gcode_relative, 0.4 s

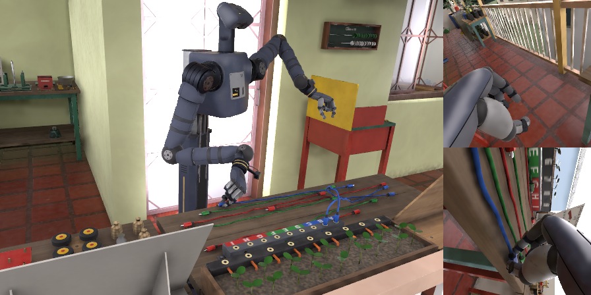R 319 -381 12, -34 -63 -69, 84 -54 8, 2, tips 15 33 124, 16 56 126, 7 44 66, -9 39 59, -21 40 53. L 419 414 212, 36 -15 -92, -74 -65 -18, 15, tips 15 -26 124, 15 -68 125, 7 -44 74, -10 -40 66, -22 -39 60. Base. Camera 919 -1349 611, -51 80 -32, 83 55 4

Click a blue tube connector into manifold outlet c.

T1 G91 G1 X16.2 Y8.7 Z41.4 A11.5 B-7.3 C-1.2 S0.0
T1 M100 (thumb) -0.8 -6.1 1.9
T1 M100 (index) -0.7 6.2 2.6
T1 M100 (middle) 0.1 1.2 -3.4
T1 M100 (ring) -0.9 1.6 -1.4
T1 M100 (little) -0.3 1.1 -2.1
T2 G91 G1 X0.0 Y0.0 Z0.0 A0.0 B0.0 C0.0 S15.5
